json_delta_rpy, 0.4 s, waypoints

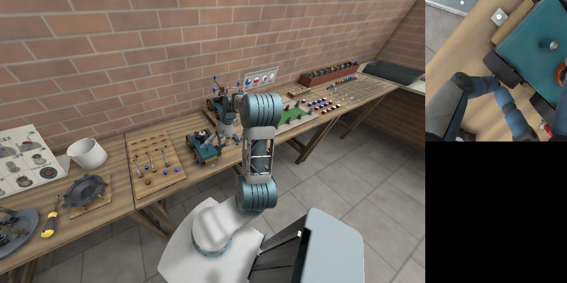R 278 -390 939, 7 16 -98, 88 -47 -1, 0, tips 0 -9 158, 124 0 138, 0 9 158, -124 0 138. Base. Head -54 46. Camera -13 98 1558, 40 -56 -72, -81 -59 0

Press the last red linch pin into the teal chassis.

{"arm": {"position": {"x": 0.0, "y": -0.1, "z": -0.4}, "rotation": {"roll": -0.1, "pitch": -0.1, "yaw": 0.0}, "thumb": {"thumb_x": 0.0, "thumb_y": 16.1, "thumb_z": -8.9}, "index": {"index_x": -5.6, "index_y": 0.0, "index_z": 4.5}, "middle": {"middle_x": 0.0, "middle_y": -23.6, "middle_z": -13.7}, "ring": {"ring_x": 5.7, "ring_y": 0.0, "ring_z": 4.4}}, "base": {"forward": 0.1, "left": 0.0, "turn_left": 0.0}}
